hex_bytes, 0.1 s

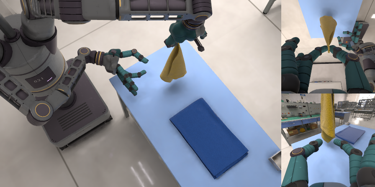R -54 1431 752, 98 13 -16, -16 0 -99, 45, tips 0 -38 232, 37 164 207, 0 35 235, -37 164 206. L 129 1134 730, -14 96 22, -86 -1 -50, 0, tips 0 17 233, 37 -124 232, 0 -11 235, -37 -124 232. Camera 2396, -4 93 37, 100 5 0

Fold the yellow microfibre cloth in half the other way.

8007FF800800800800C6A8008008008008008008008008008008008008017F67FE8328008D7FFF800800800800800800800800800800800800
